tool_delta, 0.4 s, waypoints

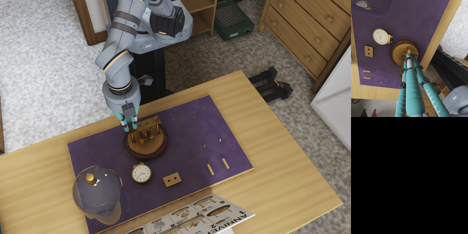R -147 816 499, 0 100 -1, -99 0 13, 16. Base. Camera 975, 0 84 54, 100 0 0

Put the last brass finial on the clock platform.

R500501507501499500484 B500500500
